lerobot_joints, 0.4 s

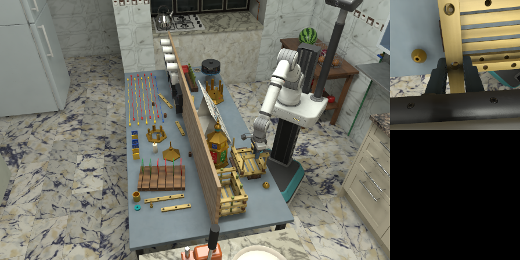R joints -5 42 97 0 41 -132, 627 50 165, 0 0 -100, -69 -73 0, 21. Torso joints 600. Base. Camera 1823 480 1369, -62 -45 -64, -58 81 0
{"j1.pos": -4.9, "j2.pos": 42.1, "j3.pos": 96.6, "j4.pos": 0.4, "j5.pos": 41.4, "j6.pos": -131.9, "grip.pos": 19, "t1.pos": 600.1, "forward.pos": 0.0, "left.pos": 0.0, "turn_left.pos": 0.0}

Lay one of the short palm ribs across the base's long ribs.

{"j1.pos": -4.9, "j2.pos": 42.8, "j3.pos": 96.9, "j4.pos": 0.4, "j5.pos": 40.4, "j6.pos": -131.8, "grip.pos": 10, "t1.pos": 600.0, "forward.pos": 0.2, "left.pos": 0.0, "turn_left.pos": 0.0}
